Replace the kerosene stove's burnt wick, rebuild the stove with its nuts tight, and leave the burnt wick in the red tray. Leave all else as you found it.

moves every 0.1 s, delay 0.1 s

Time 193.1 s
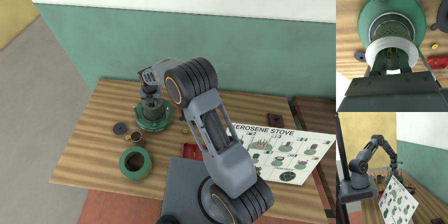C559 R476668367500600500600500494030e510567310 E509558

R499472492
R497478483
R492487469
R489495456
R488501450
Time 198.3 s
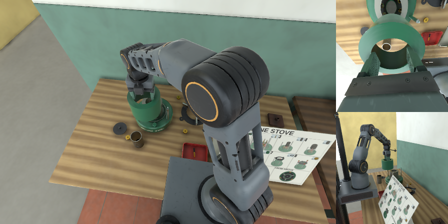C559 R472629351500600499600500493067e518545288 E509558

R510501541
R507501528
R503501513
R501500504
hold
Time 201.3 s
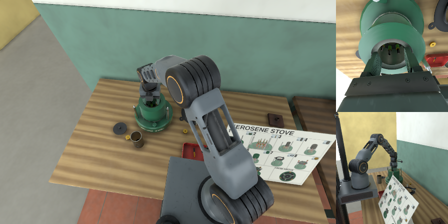C559 R476664367500600500600500494057e511565309 E509558

R496467490500500500460
R492472482
R486485471500500500460
R483499462500500500462
R481511459
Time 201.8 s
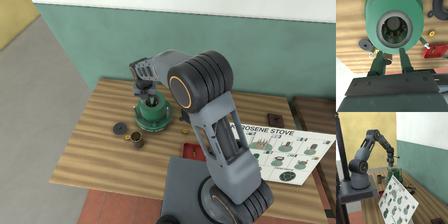C559 R471651357500600501600500494031e512556301 E509558

R481518459
R482522460
R483525461
R483527462
R484526465
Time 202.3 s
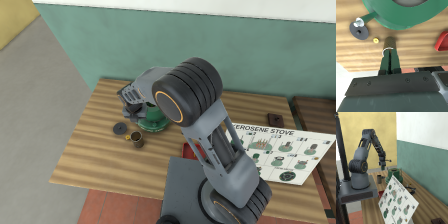C559 R461662335500600501600500494003e505554293 E509558

R489521473
R493514482
R497507491
hold
hold
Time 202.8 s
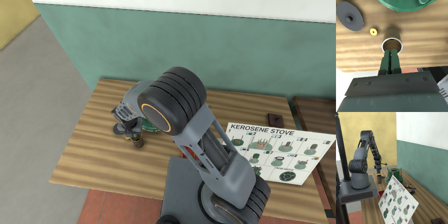C559 R456671324500600500600500494003e499557290 E509558

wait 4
R499500501
hold
hold
hold
R501510500
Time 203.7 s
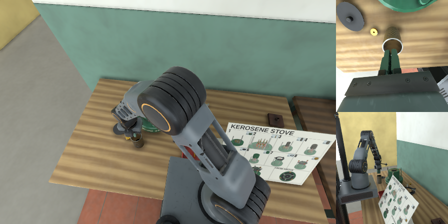C559 R456671324500600500600500494003e499557290 E509558

R501519500
R500522500
R500520500500501500500
R500516500
R500512500500500500520
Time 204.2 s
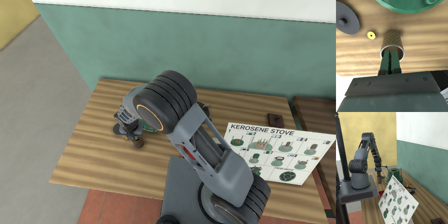C559 R456680324500600500600500493003e495562293 E509558

R500508500
R501504500
hold
R500500500
hold
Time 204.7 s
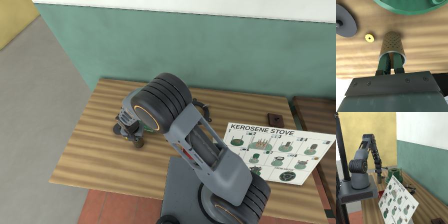C559 R456683324500600500600500493015e494565294 E509558

hold
hold
R500485500
R501469501
R502457504
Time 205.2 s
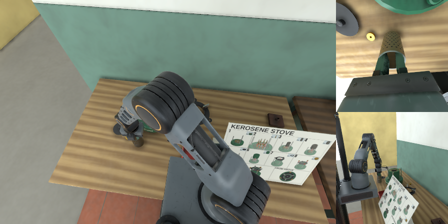C559 R456679324500600500600500493019e495563293 E509558

R503452508
R505452512
R507453516
R509455522
R511458527
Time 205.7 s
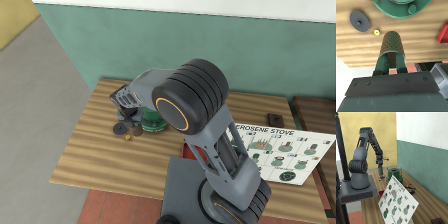C559 R459653331500600500600500493019e506551288 E509558

R514463531
R516468534
R518474538
R519480542
R520488544
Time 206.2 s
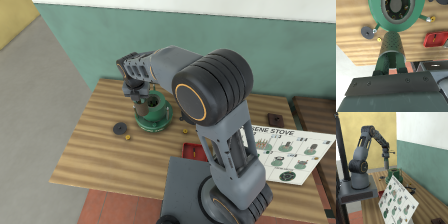C559 R468635349500600500600500494019e514548290 E509558

R520494543
R515500533
R510503522
R505502510
hold
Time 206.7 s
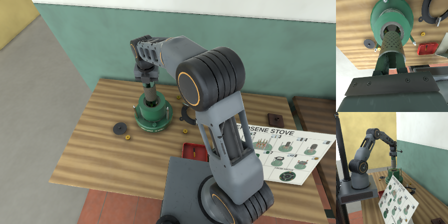C559 R476634367500600500600500494019e516553300 E509558

R500500500
hold
hold
hold
R500514499
R499529498
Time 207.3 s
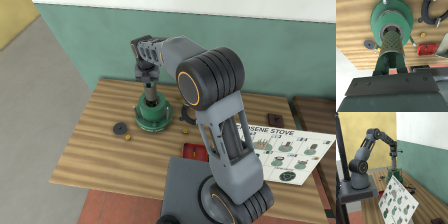C559 R476634367500600500600500494019e516554300 E509558

R499537498
R500540499
R501541500
R501541500
R500536500
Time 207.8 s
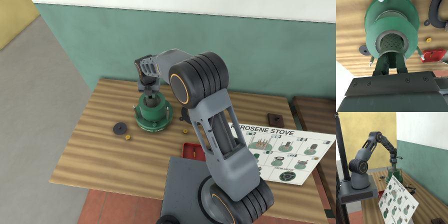C559 R475656367500600500600500493019e513560306 E509558

R500530499500499500500
R500521499
R500513500
R500506499
hold
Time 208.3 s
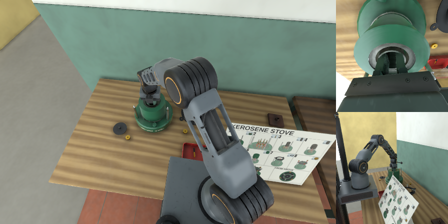C559 R475668367500600500600500494019e510567310 E509558

hold
R500501499499500501490
R500501499499500501490
R500501499500500500490
hold
R500501500499500500495
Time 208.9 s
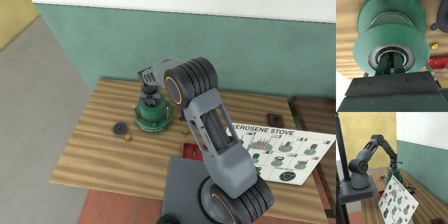C559 R475669367500600500600500494009e510567310 E509558

hold
hold
R500499500
hold
hold
hold
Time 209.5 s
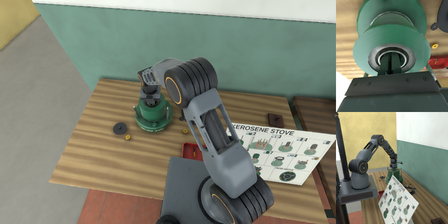C559 R475669367500600499600500494005e510567310 E509558

R500485500
R499472499501500500528
R496469492
R491473483
R481481472
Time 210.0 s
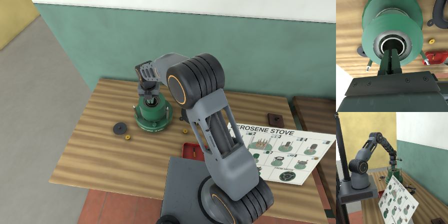C559 R474658364500600500600500494005e511562307 E509558

R472489463
R465498463
R460505468
R457514476499501500500
R455520483
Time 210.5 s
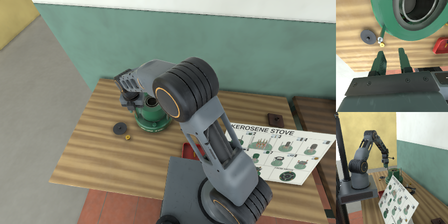C559 R456655346500600500600500494033e505557297 E509558

R456527492
R459532498
R464538502
R469542504
R476546505
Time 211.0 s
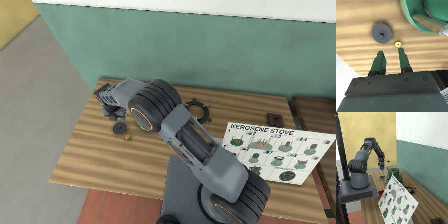C559 R434672343501600499600499493033e490574299 E509558

R483547505
R491539503
R497527502
R500514501
hold
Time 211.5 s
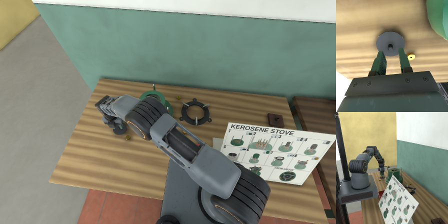C559 R427692345500600499600500494033e483595302 E509558

hold
hold
hold
R498509502
R497517503
R498518502
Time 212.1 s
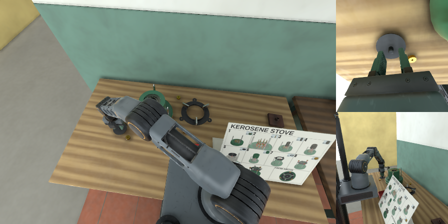C559 R427695346500600499600500494033e482597303 E509558

R499514500501500500500
R500507500
R500502500
hold
R500500500500500500468
hold
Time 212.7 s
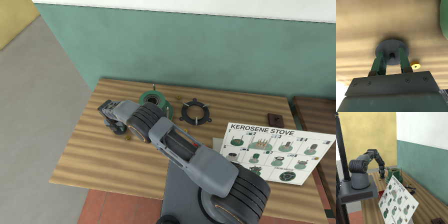C559 R426700346500600500600500493033e482603303 E509558

hold
hold
hold
hold
hold
hold
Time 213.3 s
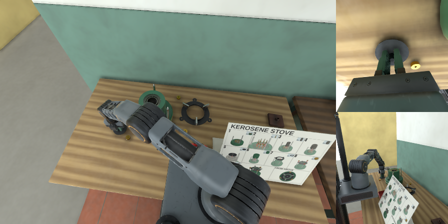C559 R426700346500600500600500493013e482603303 E509558

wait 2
R500484500
R500468500
R501455500
R502450501
R504448503
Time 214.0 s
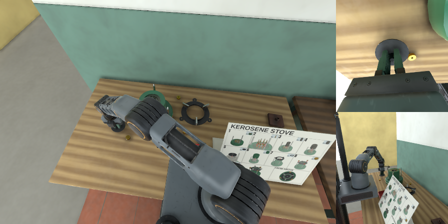C559 R427688346500600500600500494013e483593302 E509558

R507448504
R512449505
R517452508
R525458511
R532464514
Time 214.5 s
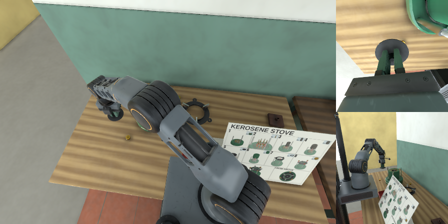C559 R432660348500600500600500494013e490574300 E509558

R540474518
R545484520
R547494520
R547501520
R547505520
